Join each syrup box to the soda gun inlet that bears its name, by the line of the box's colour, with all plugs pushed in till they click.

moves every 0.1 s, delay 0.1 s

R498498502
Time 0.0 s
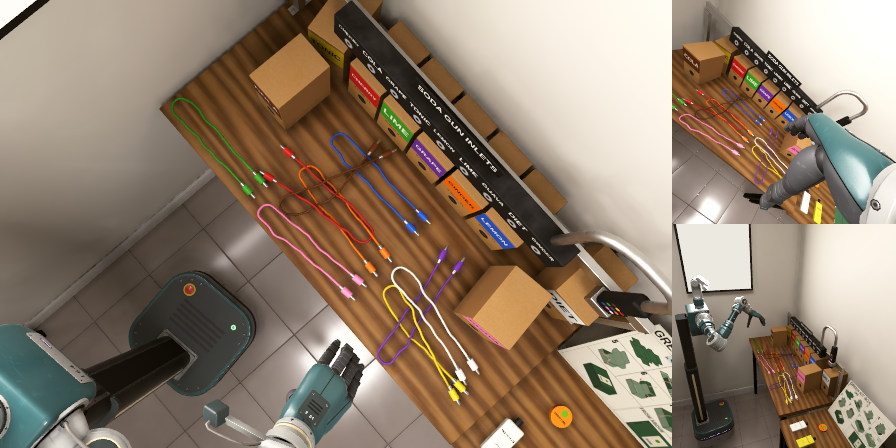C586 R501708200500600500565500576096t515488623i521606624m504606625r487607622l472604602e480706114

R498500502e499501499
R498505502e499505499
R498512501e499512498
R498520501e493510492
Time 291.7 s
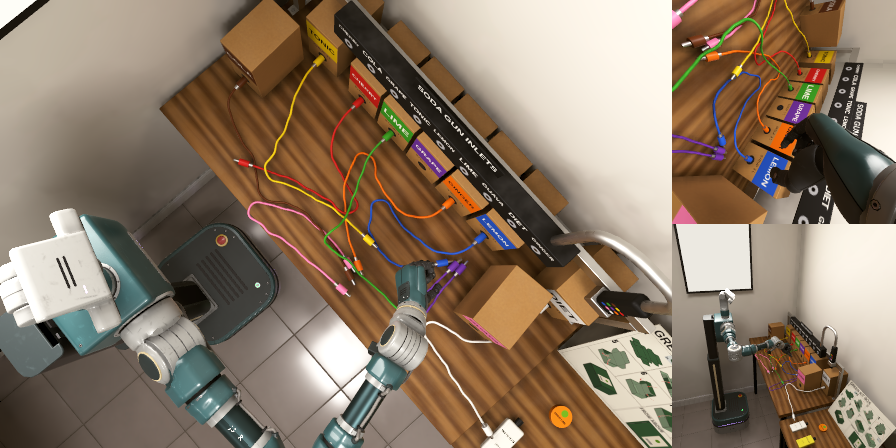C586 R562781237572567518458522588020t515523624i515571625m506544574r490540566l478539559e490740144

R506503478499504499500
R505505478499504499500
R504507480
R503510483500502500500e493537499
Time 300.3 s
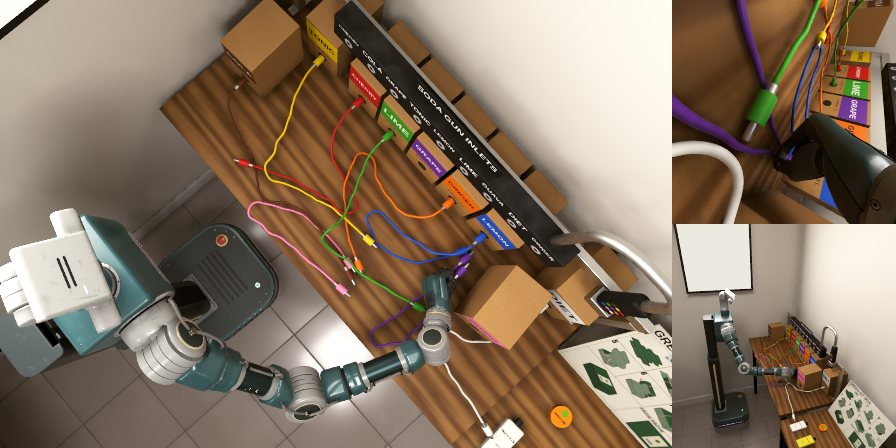C586 R584834233571562533448516584000t514537625i517552626m506544574r490540566l478539559e490795172

Rt501508498i500496499
R497500499500500501500t502516494i502487495m500500498r500501498l501500499
Rt503524490i504478490m500500497r500500497l501500497
Rt504526489i505475489m500500497r500500497
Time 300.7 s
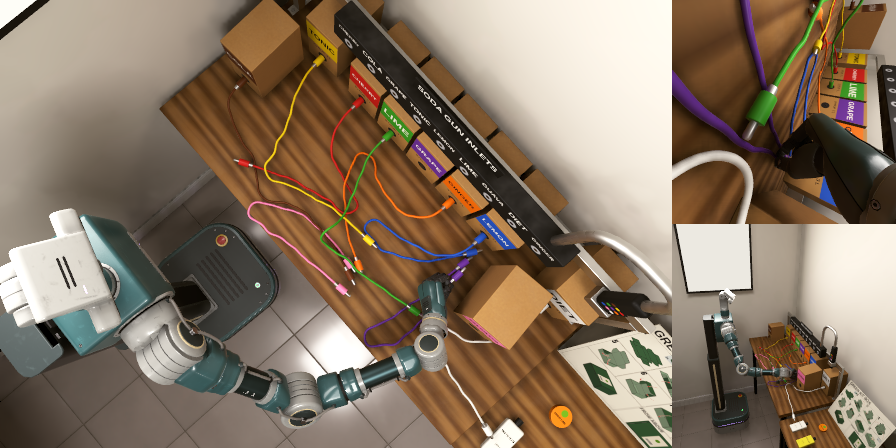C586 R582834231570564533448514584000t514541625i517552626m506544572r490540564l479540558e488795169

Rm500500497r500500497
Rm500500497r500500497l500500498
Rt504526490i505476489m500500497r500500497l500500498
Rm500500497
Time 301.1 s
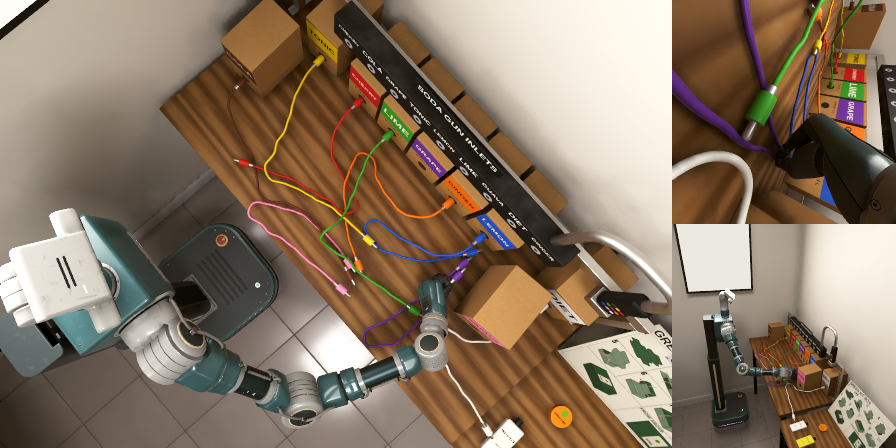C586 R582834231570564533447514584000t513541625i517550625m506544569r490540561l479540555e488795169

R499499500t504521492i504482491m500500499
R500499500500500499500t503504497i501498498m500500503r500500502l501500502
R500500500499499499500t503488499i499513500m500500506r500500504l500500503
R499500501t503484500i499517500m500500506l500500503
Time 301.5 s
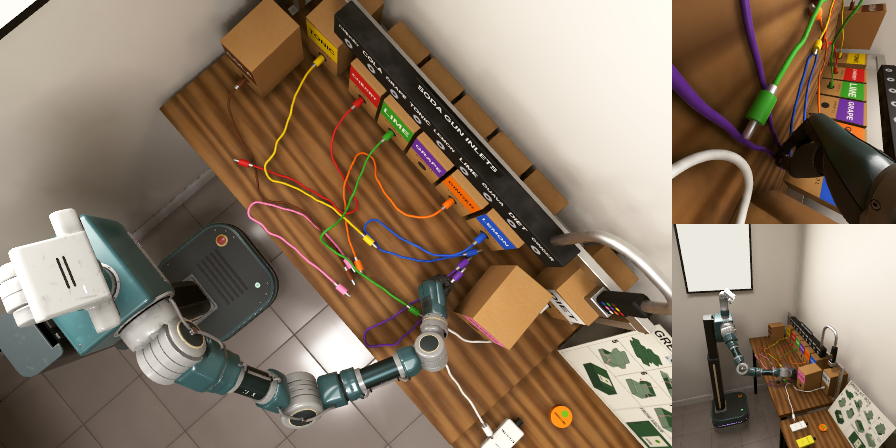C586 R583834231570563533448514584000t513542624i517551625m506544569r490540561l479539555e488795169

R498500502499499500500t503482500i498518500l500500503
R497500502t503486500i498514500r500500502
R497500502t503491500i498509500
Ri499507500r500500502
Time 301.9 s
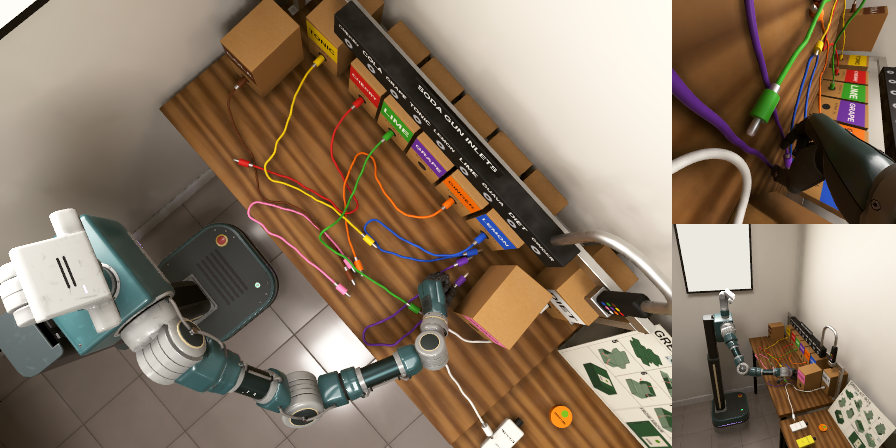C586 R582834231570564533446515583018t514523623i515570625m507544574r490540565l479539559e488794169

R501499502t502511499i501494499m500500499r500501500
R506499503t502522496i503483497m500500497r500500498l500500497
R510499505t502527493i503477494r500500497
R511500508m500500497r500500497
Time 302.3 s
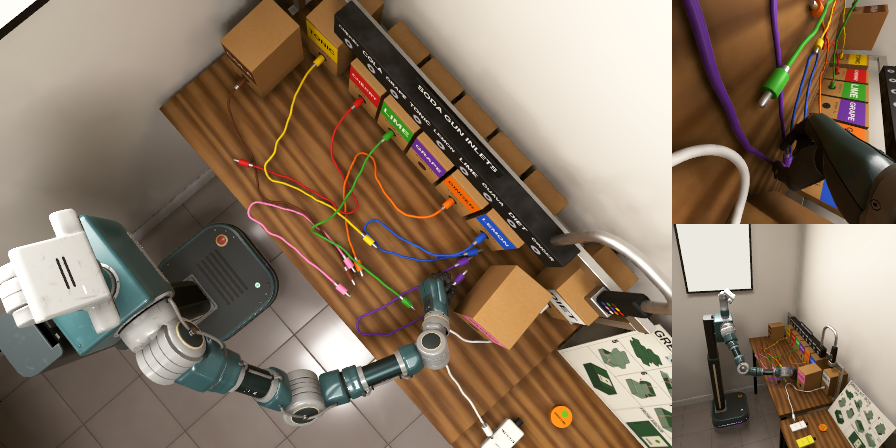C586 R584834232570564533447515583003t515535622i516561623m507544572r491540564l479540558e489794171

R509500509500500499500t500487504i498510504m500499500r500500499l501500500
R508499509t500480505i498515505m500499503r500500502l500499503
R505499506t500478505i498515504
R502499503t501484503i499506501l500500502
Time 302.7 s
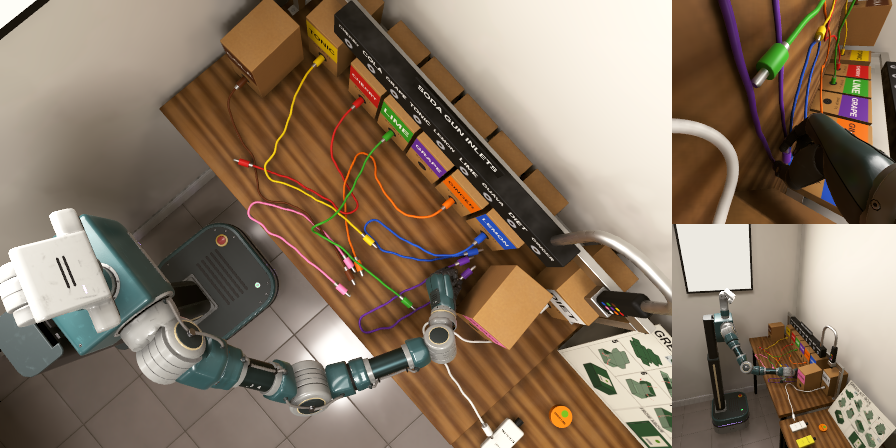C586 R588834236570563533447516583014t514526624i515568625m507543573r491540564l479539559e493793177

Ri500501500m499501501r499500502
R499499500i500499500
Rt502500500i500498500
Rt502503500
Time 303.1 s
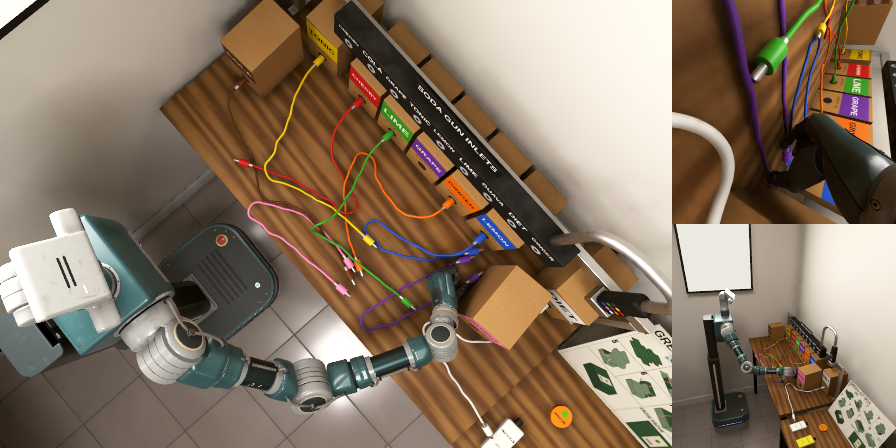C586 R589834236570563533447516583023t514518626i515568626m506544574r490540566l479539559e493793177

Rt502504499
Rt503505499
Rt503505499
Rt502505500
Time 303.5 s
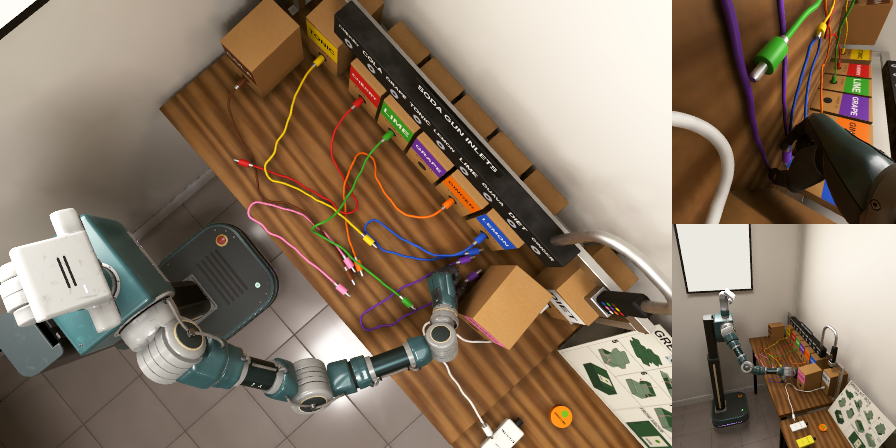C586 R589834236570563533447516583018t515522625i515568626m506544574r490540566l479539559e493793177

Rt502505500
hold
Rt502504499
hold
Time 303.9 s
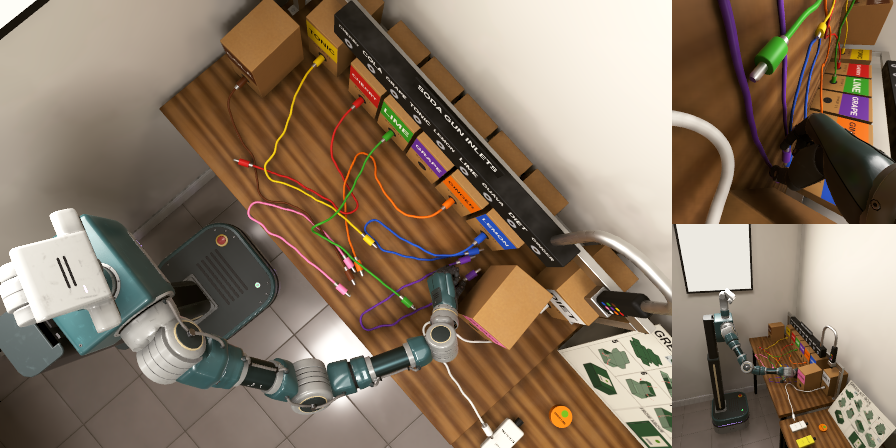C586 R589834236570563533447516583015t515525625i515568626m506544574r490540566l479539559e493793177

hold
hold
hold
R498493499501501500500t501500500i500498500
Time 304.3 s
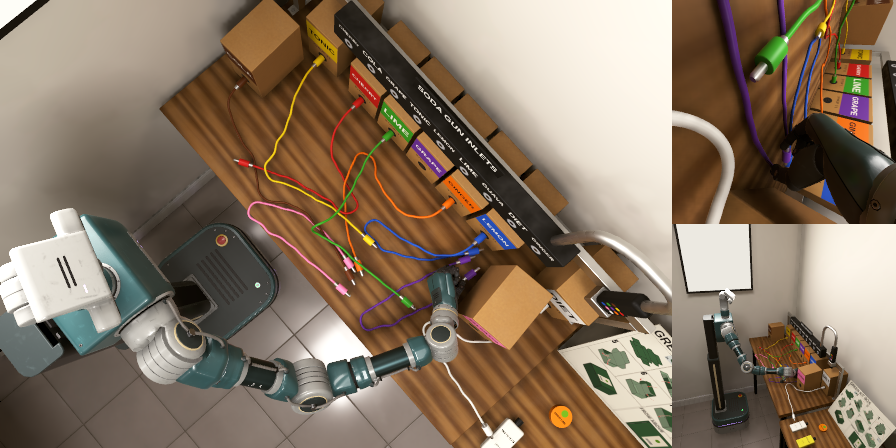C586 R589834236570563533447516583013t515527624i515568626m506544574r490540566l479539559e493793177

R497487496502502501500t501508498i501490497m500500499r500501499l500500499
R495487490504505502500t502517496i503482495m500500497r500500497l500500497
R492493486506507502500t501521493i503479492l501500497
R491498483507509502500t499496501i499505501m500500502r500500501l500500501
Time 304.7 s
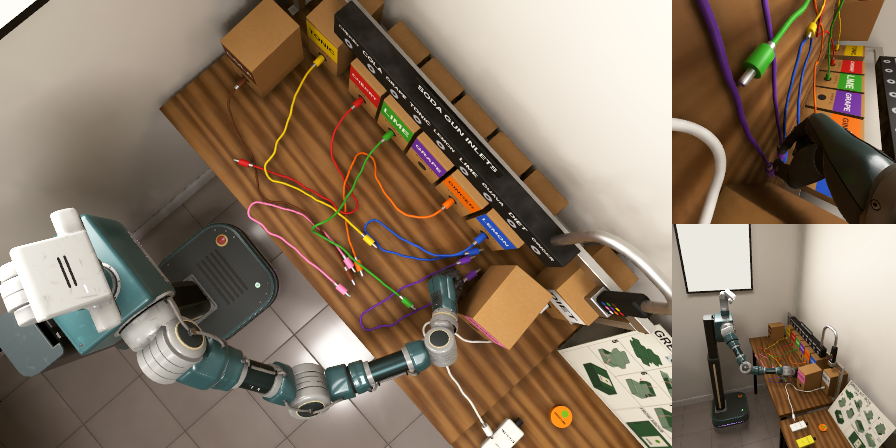C586 R588831233570563532450512586000t516538622i517554622m506544572r490540564l478539557e492793174

R491499483507509502500t499488503i498513504m500500502l500500502
R492502486507508501500m500500502
R494506489506507501500t500494502i499506502m500500501l501500501e488506491
R496510494
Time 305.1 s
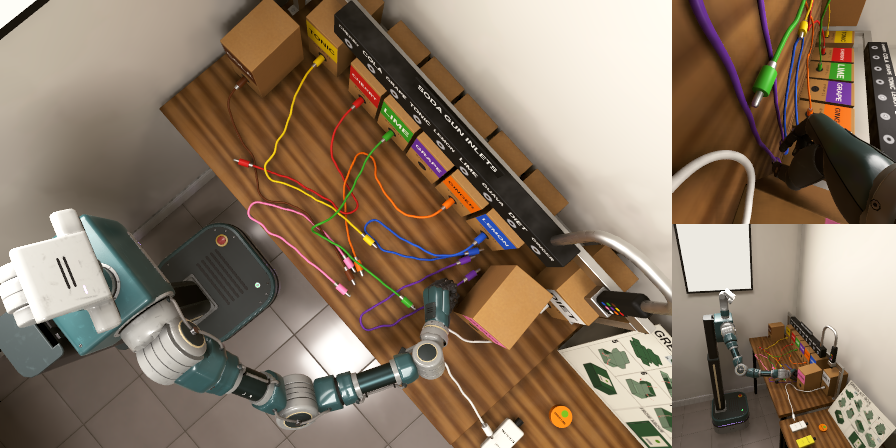C586 R585831227573562530460502592009t515530624i516564625m506544574r490540566l478539559e485796168

R498511497
R498508500
hold
R498500500
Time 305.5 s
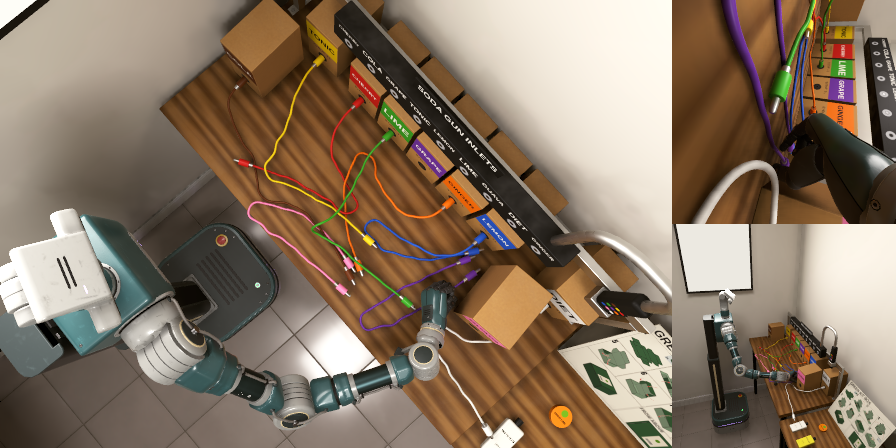C586 R584835226573562529463500593011t515528625i515565626m506544575r490540566l479539559e483798167

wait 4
Rt501506500i501495500
hold
Rt501506500i501494500
Rt500506500i500493500
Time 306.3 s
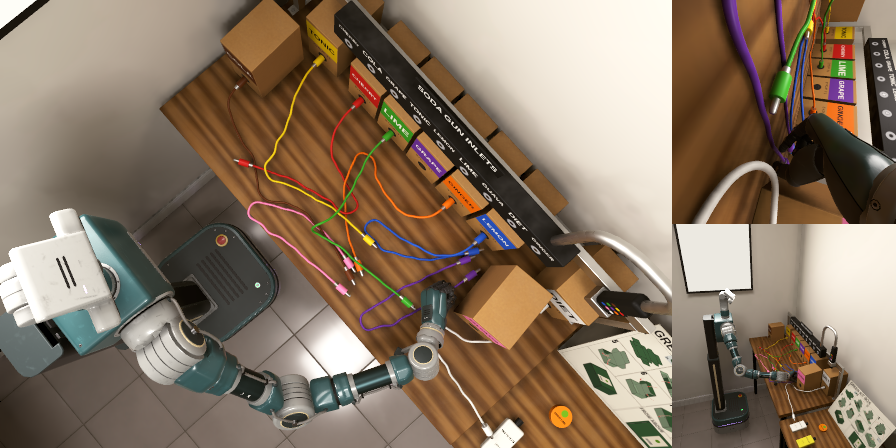C586 R584835226573562530462500593005t515533625i516562626m506544575r490540566l479539559e483798167

Rt500505500i500493500
Rt500505499i501492499
Rt500505500i501491499
Rt500505500i501491498
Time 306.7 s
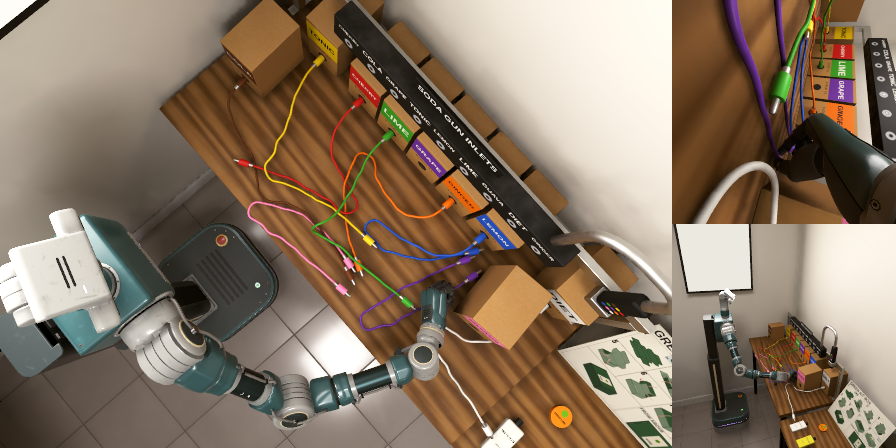C586 R584835226573562530462500593000t515538624i516557627m506544575r490540566l479539559e483798167

R499500500t500505500
Rt500508499i501491497
Rt501508497i502489497m500500499
Rt502518493i504479493m500500497r500500498l500500498
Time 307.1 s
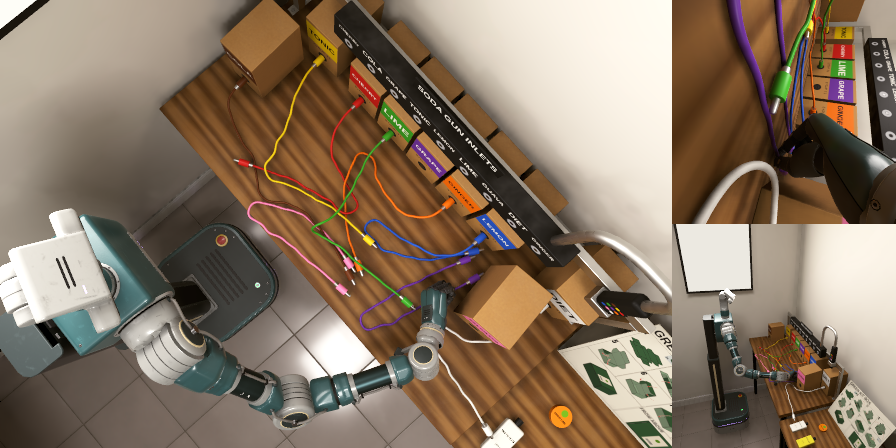C586 R584835226573562530463500593000t515540626i516557627m506544575r490540566l479539559e483798167

Rt503526488i506470487r500500497
Rt503529487i505470486m500500497l501500497
Rm500500497r500500497
Rm500500497r500500497l501501498
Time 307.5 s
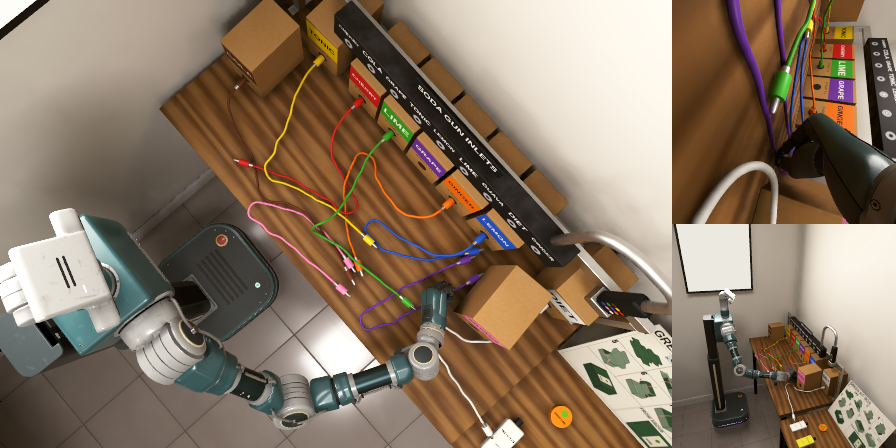C586 R584835226573562530462500593000t514541625i516553626m506544571r490540563l479539557e483798167

Rm500500497l500500498
Rm500500497r500500497l500500498
Rm500500497l500500498
Rm500500497r500501497l500501498
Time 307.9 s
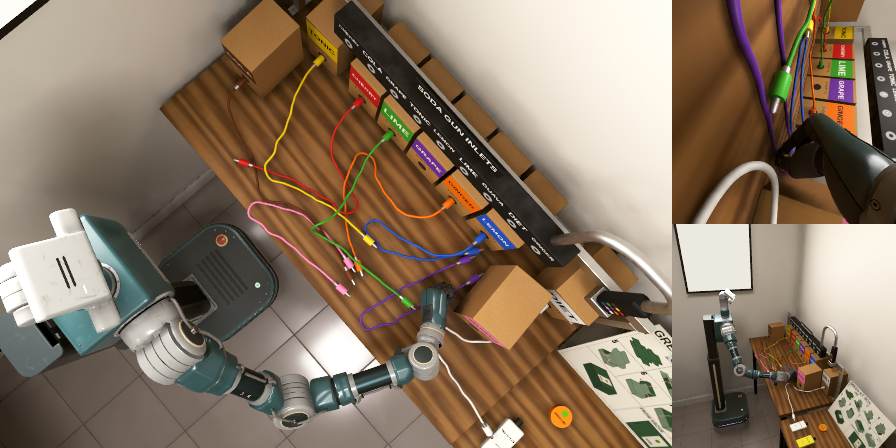C586 R584835226573562530462500593000t514541625i516553626m506544567r490540560l479539554e483798167

R498493500m500500497l500501498
R496480499r500501498
R495469498t503524490i505475489m500501498r500501498l500501499
R495467498t502516494i503482493l500501499
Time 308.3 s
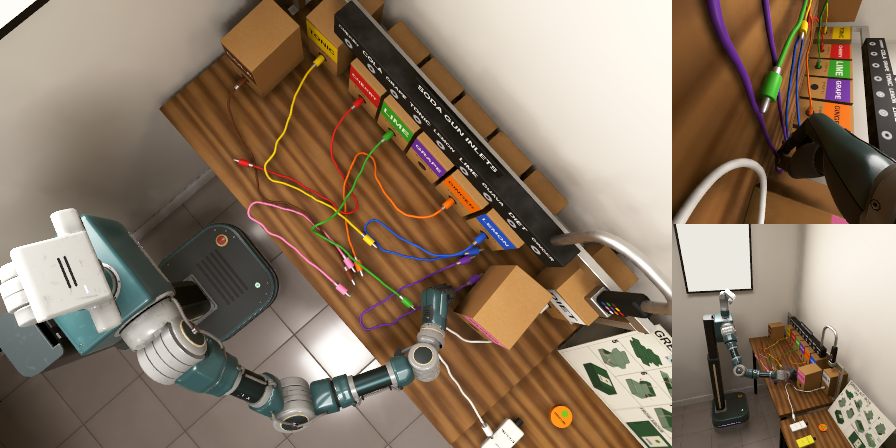C586 R584830225573562529463500593000t514541625i516553626m506544564r490541557l478541552e483797166

R496476499t502513495i503485494r500501499
R498487500i501485494r500502499
hold
hold
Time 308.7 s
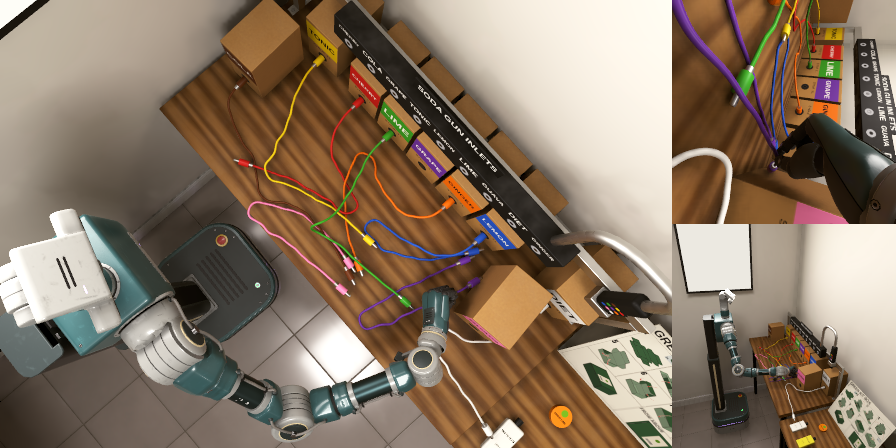C586 R583823225573562529463500593000t514542624i516554626m506545563r490543556l478542551e483794162

hold
hold
R495487498501500498500
R491473495502499495500
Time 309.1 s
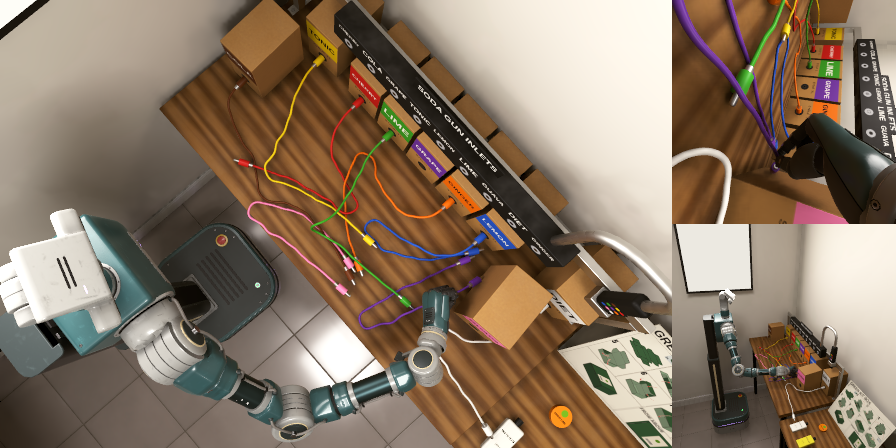C586 R583822225573562529463500593000t514542624i516554626m506545563r490543556l478542551e483794162

R486457491503498493500
R483449489504497492500
R483443488504497491500
R485443487504497491500t503516494i503481493
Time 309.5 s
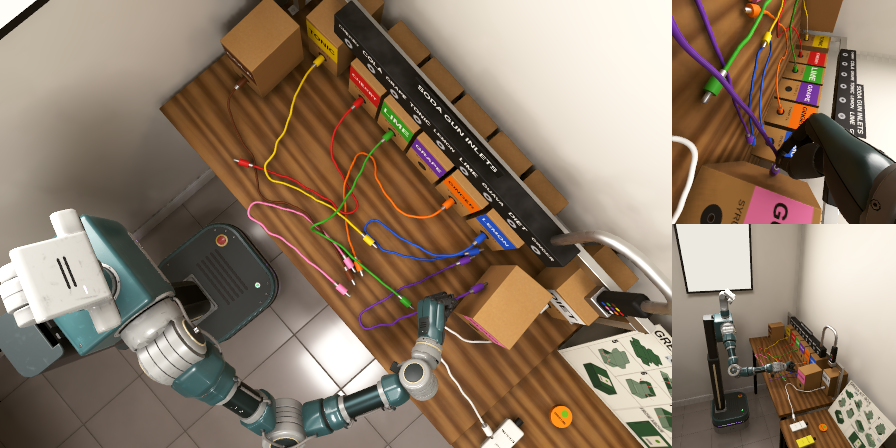C586 R577802221578551535459500591000t514542624i516554626m506545563r490543556l478542551e478791154

R490443485504498491500t503518493i504479492e495490487
R494444481504499491500t503521492i503476490e498489489
R500444478504500491500t503523490i502475488
R504446475504501492500t505525489i505473487
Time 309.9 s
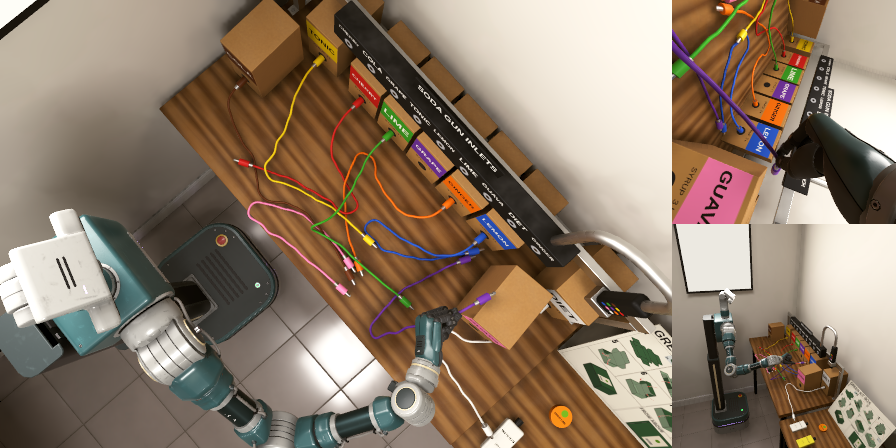C586 R575779214583539539458500591000t513542624i517553626m506545563r490543556l478542551e477787149

R507447474504501492500t505526488i505472486
R507447473503501492500
R507448473503502492500e510483496
R507447473504502492500e511480496
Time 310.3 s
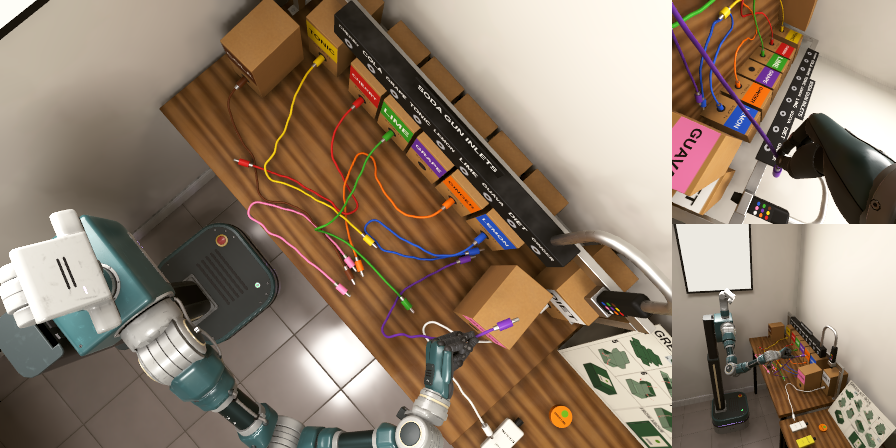C586 R578760205587529539459500591000t513543624i516554626m506545563r490543556l478542551e479783148

R509447475504502492500e512478497
R511446477504502492500e515474498
R513445482503502492500e516469498
R515445487503502492500e516463497
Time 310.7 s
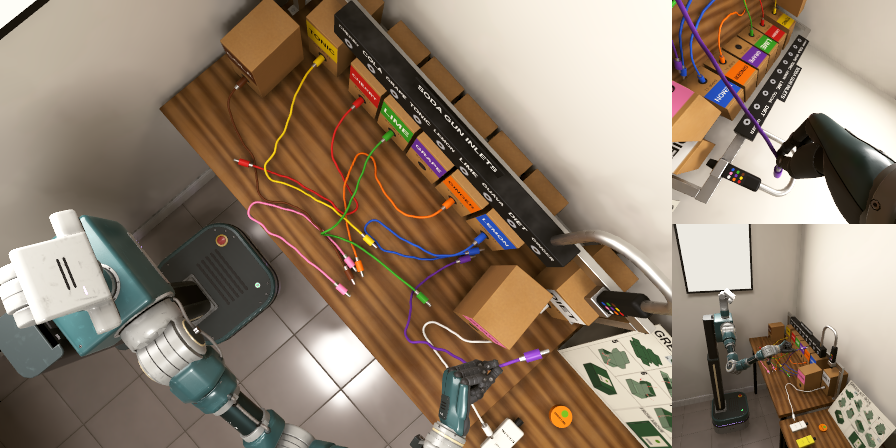C586 R583738195591518538461500592000t513543624i516554626m506545563r490543556l478542551e484774147

R518444492503502492500e514456496
R518444496503502493500e511448494
R515442500502503494500
R511441503502503495500
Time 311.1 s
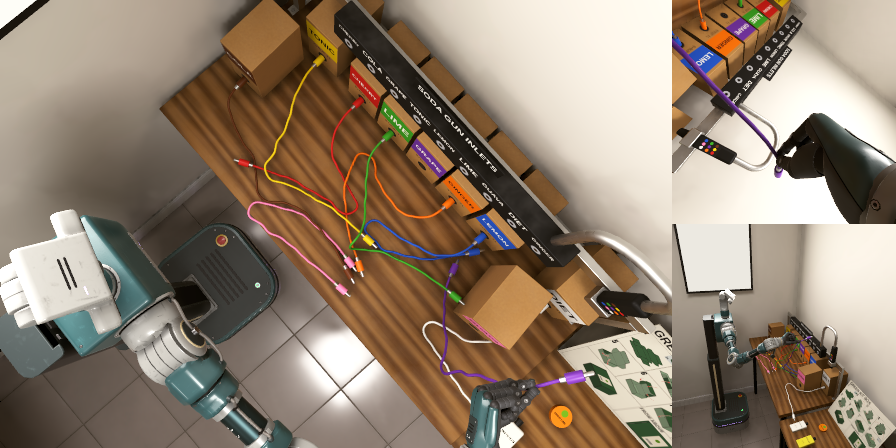C586 R591715192593508537463500593000t513543624i516554626m506545563r490543556l478542551e489757145

R504441507502504496500
R499441510501504497500e490435500
R495442517500503498500e498451510
R495442520500503498500e504460516
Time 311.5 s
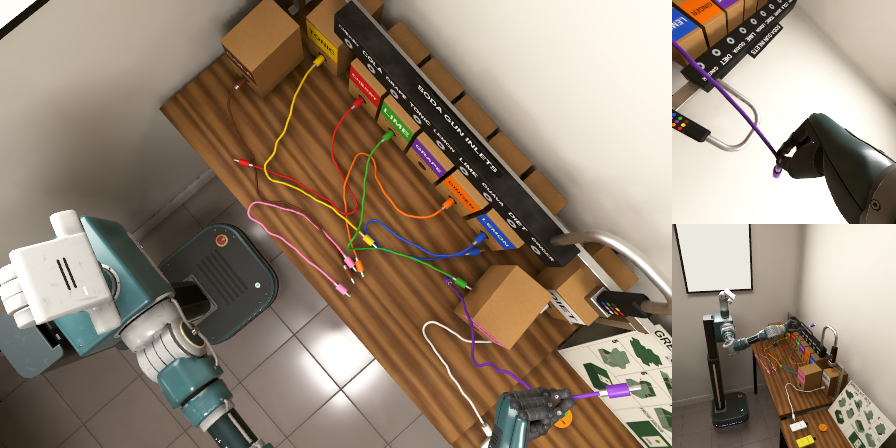C586 R594691195595502532468500595000t513543624i516554626m506545563r490543556l478542551e486728142

R493444519501504498500e503466516
R490446515501505498500e501470514
R482457503501507499500e496484503
R475471492500508499500
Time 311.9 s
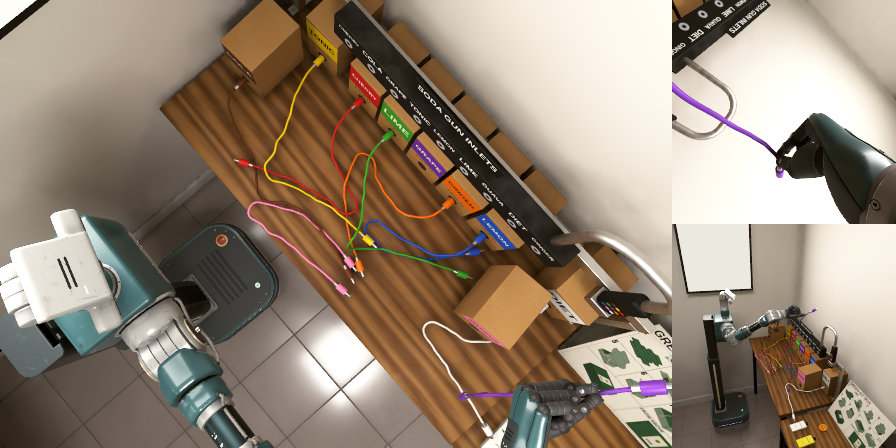C586 R592669202596500527473500596000t513543624i516554626m506545563r490543556l478542551e487713148

R474487484500508499500
R477497483500508500500
R481503484500507500500
R482504486500506500500t504519493i504478491
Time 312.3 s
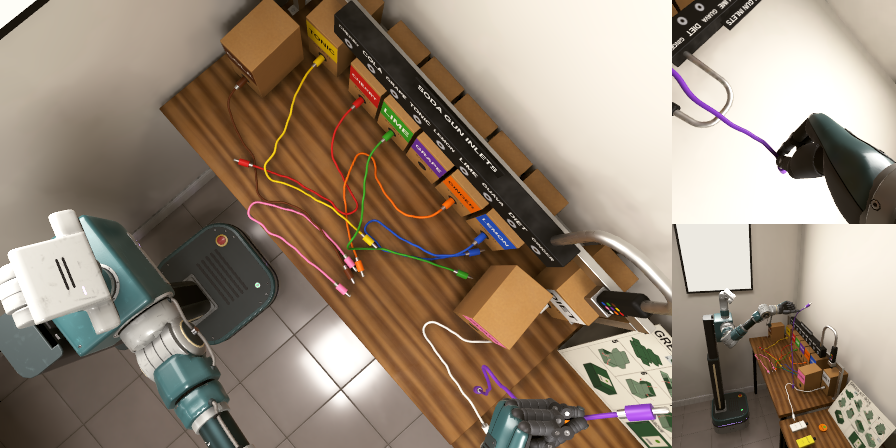C586 R583665195599500516484500599000t513543624i516554626m506545563r490543556l478542551e483715144

R481505486500506500500t504512496i503485494
R480507485500506501500
R480513485500508501500t503512496
R481520486499509501500t503513495i502482493
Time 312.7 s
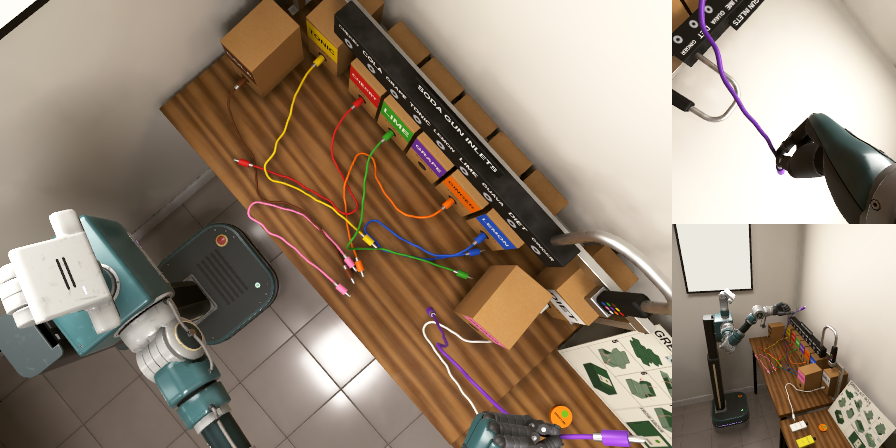C586 R576667189600500507493500600000t514543624i518555627m506545563r490543556l478542551e482724140

R484529491499509502500t503515494i502479492
R488536495499509503500t502518493i501477491
R493543499500510504500t503520491i501475489
R495545501500510504500t505523490i505474488
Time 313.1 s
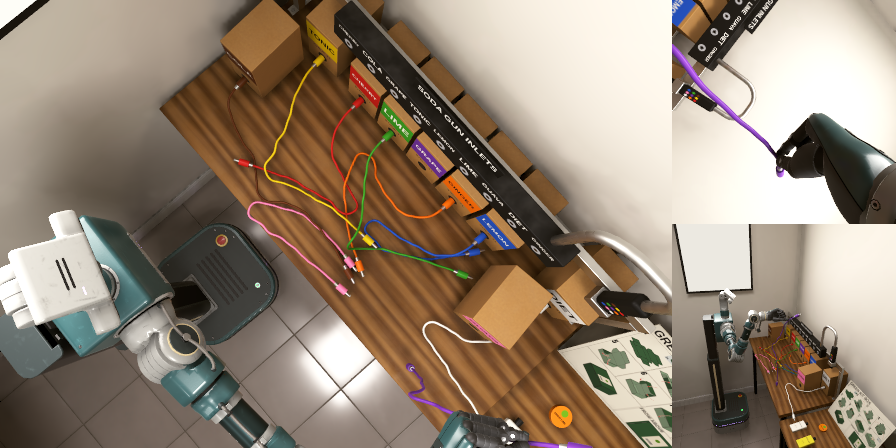C586 R570680184600502495505500600000t512542624i517553626m506545563r490543556l478542551e492746145

R496540501500508503500t505526488i505472486
R496529500500506502500
R497515499500504502500
R497505500
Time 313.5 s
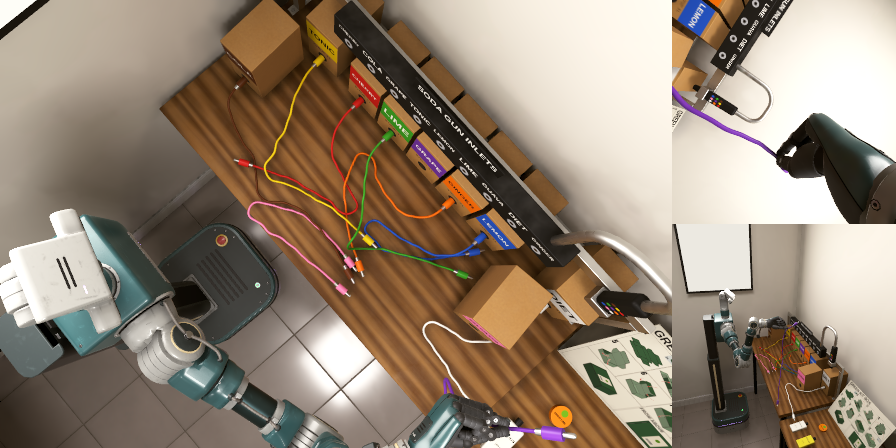C586 R569694184599506485515500599000t512543624i517554626m506545563r490543556l478542551e497763155

Rt505518493i504478491
Rt503512496i502484494
hold
Rt504512496
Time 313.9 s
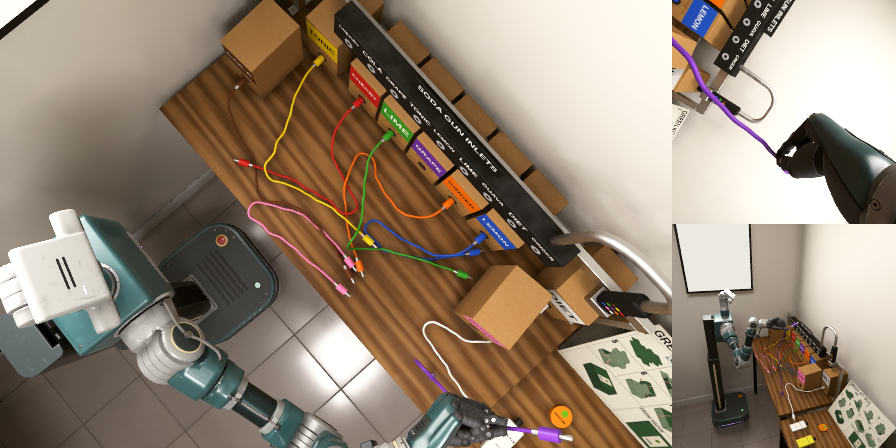C586 R569695184598507484516500599000t512543624i516554626m506545563r490543556l478542551e497764155

hold
hold
hold
hold
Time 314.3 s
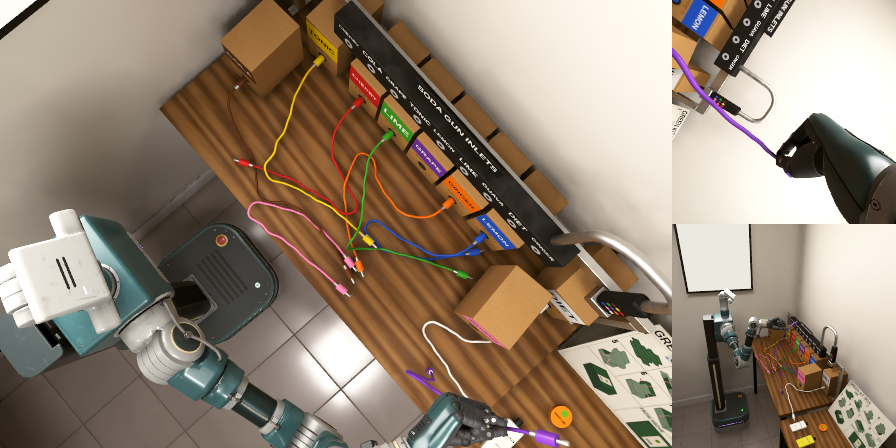C586 R569695184598507484516500599000t513542624i516552626m506545563r490543556l478542551e496764155

hold
hold
hold
hold
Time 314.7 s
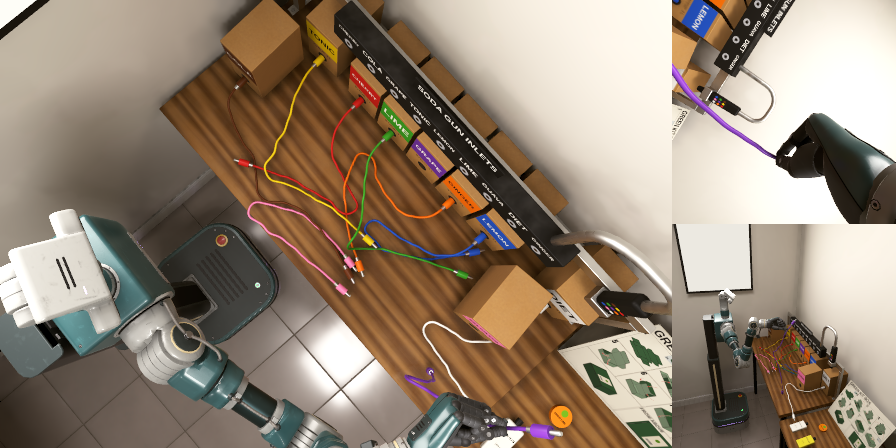C586 R569695184598507484516500599000t513542624i516552626m506545563r490543556l478542551e496764155

hold
hold
hold
hold
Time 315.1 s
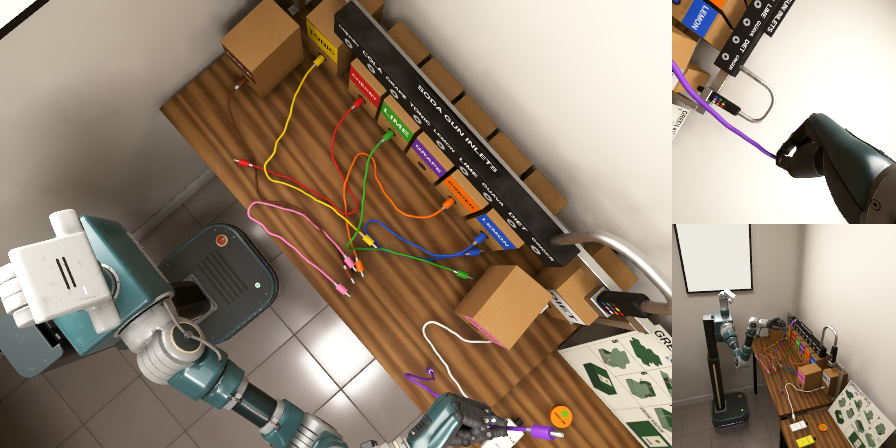C586 R569695184598507484516500599000t513542624i516552626m506545563r490543556l478542551e496764155

hold
hold
hold
hold
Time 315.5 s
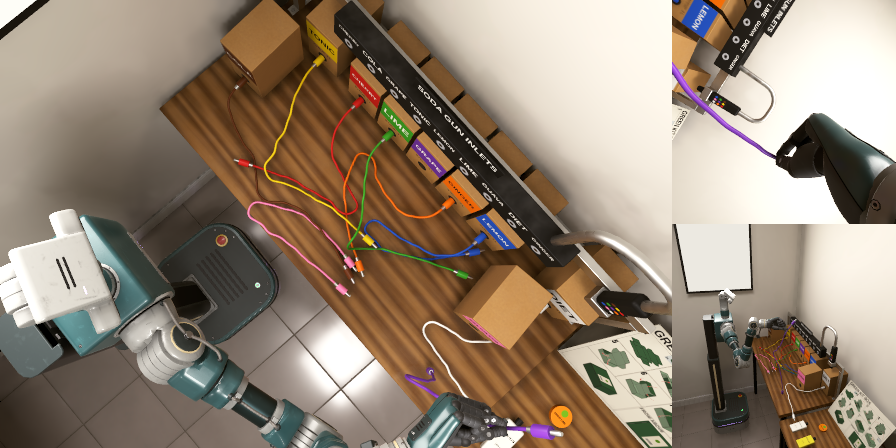C586 R569695184598507484516500599000t513542624i516552626m506545563r490543556l478542551e496764155

hold
R497500501
R493509506500499501500
R487520513500498503500
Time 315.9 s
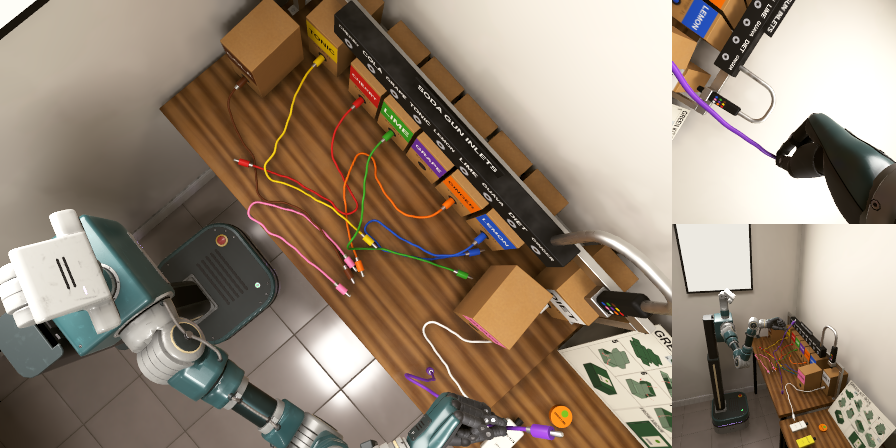C586 R568696185598507484516500599000t513542624i516552626m506545563r490543556l478542551e497766156

R481533521501497505500
R477541526501496506500
R476545528501494507500t503515494i503484493
R477546529500493507500t504518493i504481492
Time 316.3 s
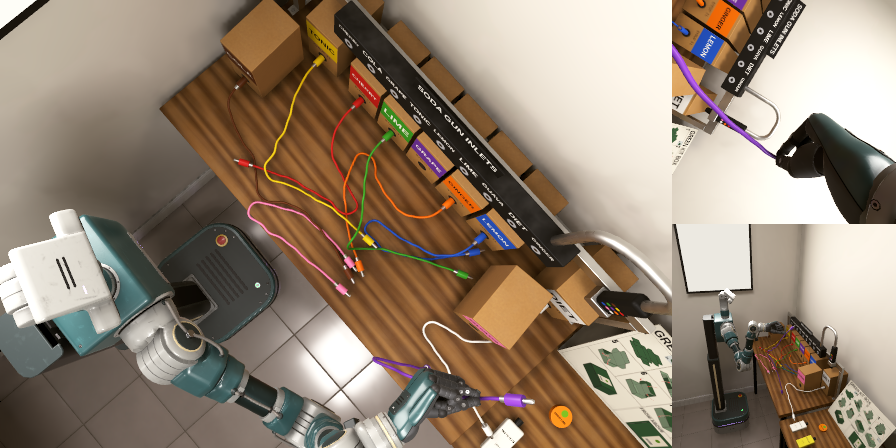C586 R561712194598515490510500599000t513542624i516552626m506545563r490543556l478542551e495779162

R480546530500492507500t504520492i504479491
R483547531500491506500t504522490i505476489e486537520
R486546532500490506500t504525489i505474488e484536521
R488547533500488506500t504523490i504477489
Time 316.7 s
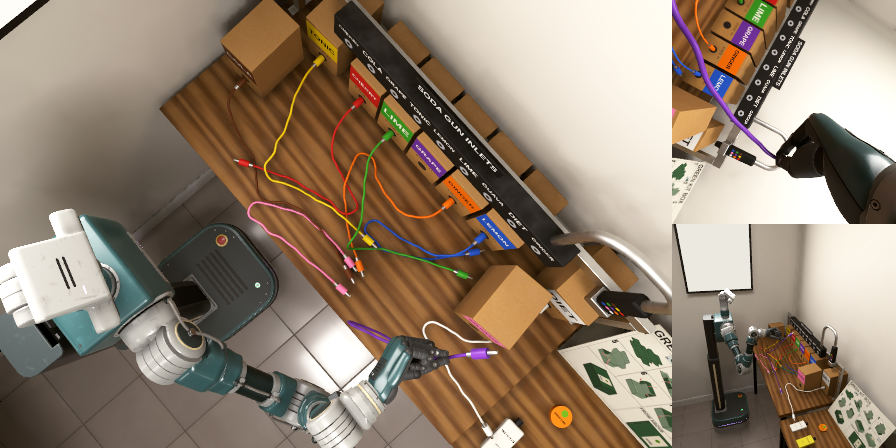C586 R555729205597522500500500600000t513542624i517551626m506545563r490543556l478542551e491790168

R490546534499487505500t504520492i504480491
R491547534499487505500t505519493i503483492r499500500
R492546534499487505500t505521492i503480491
R492546534499487506500t506524490i504477489e478524514
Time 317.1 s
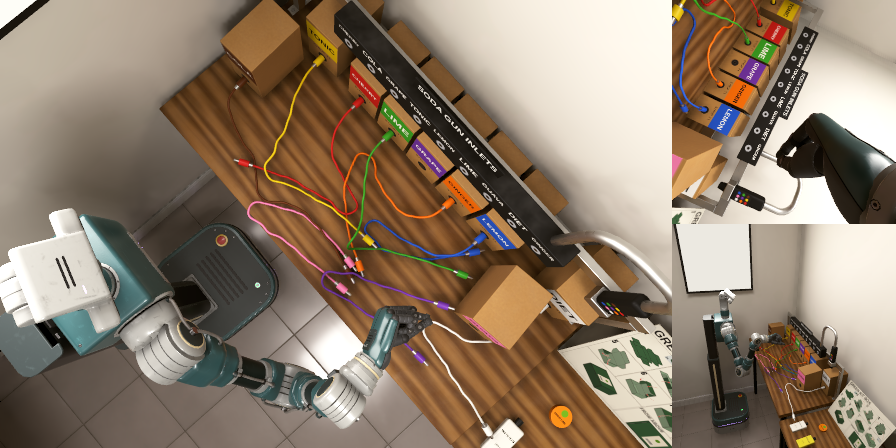C586 R551749219594530516483500599000t511543624i517550625m506545563r490543556l478542551e483803175

R492546534499486505500t505518493i503482492e479522514
R492547534499486505500t504500500i499501500m500499503r500499503l501499502e479519513
R492546534498487505500t505504499i500497499m500499506r500498506l501498504e480516510
R492546534498487505500t505518493i502482492m500500503r500499503l501499502e482513509
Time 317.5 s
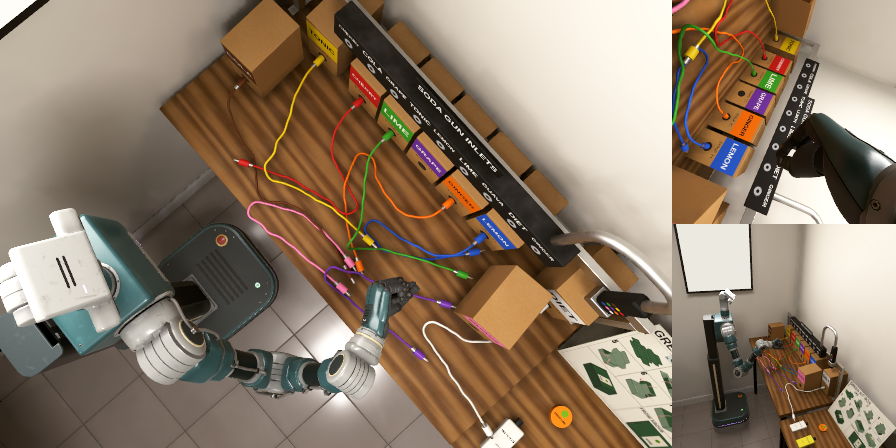C586 R548771236586538534463500593000t512542624i517552626m506544566r490542559l478540553e472813181

R493546535498487504500t504515495i502484494m500500497r500501497l500501498e485511510
R494545536498487504500t503505498i500496498m500500497r500501497l500501498e488509511
R495544538498488503500t504502499i501498499m500500499e492507512
R496543539498489503500t504499500i501502501m500500504r500499503l501499503e496506513
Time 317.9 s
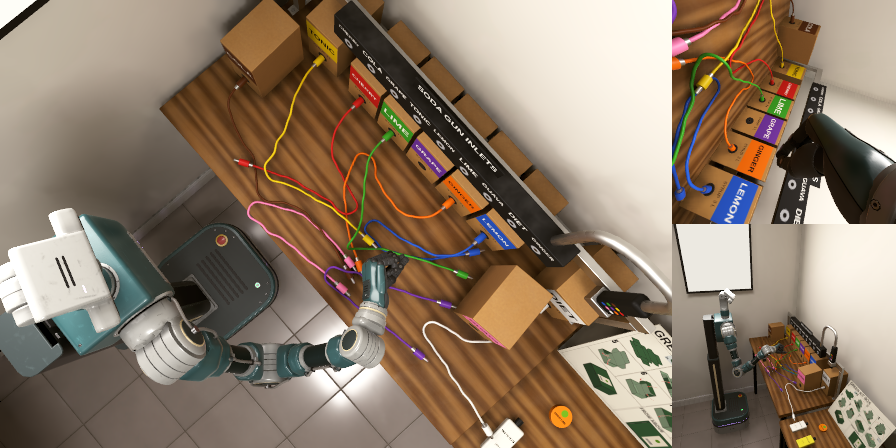C586 R546787249577543546449500586000t511541624i517550625m506544564r490542557l478541552e467816185

R497542541498489503500m500500506r500498505l501499505e499505516
R498540541498489502500t502502499m500500507r500499506l501499505e502503518
R499540542499489502500t502506498i501497499m500500504
R499541540498490502500m501500500r500500501l501500500
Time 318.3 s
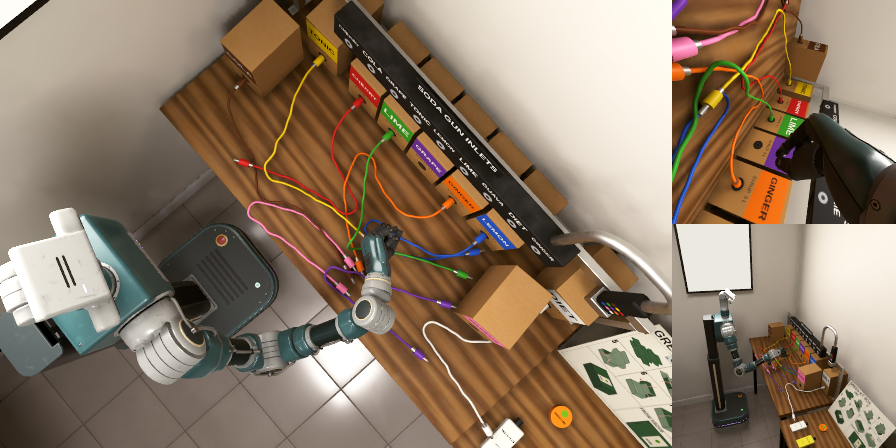C586 R545805265568547556436500577000t513540624i518552626m506544571r490541563l479540557e466819191

R498541535497491503500i500496499m500500498r500500498l500500498
R498540526496493504500t501503499i499499500r500500498
R497537514495496505500t502504499m499500500r500500499l500501500
R497532505494498505500t502505499i501497499m500500499e501500506
